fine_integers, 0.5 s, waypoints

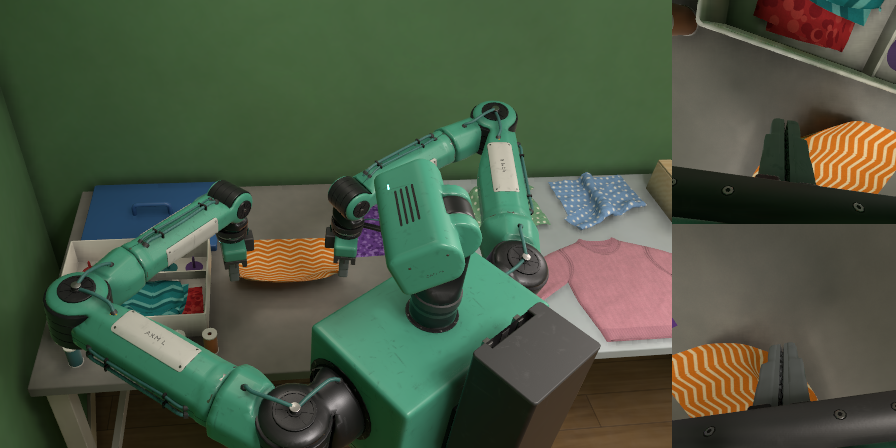R 420 -165 95, 1 0 -100, -71 70 -1, 1. L 559 35 95, 1 0 -100, 90 -43 1, 1. Base. Camera -326 565 1136, 55 -52 -66, -65 -76 5
42029,-16458,9498,-12131,28859,-29,118,55928,3474,9493,26525,16666,150,138,0,0,0

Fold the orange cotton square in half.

38950,-14535,13293,-14283,27947,-62,332,52861,5460,13337,27816,14569,142,283,-1,6,5
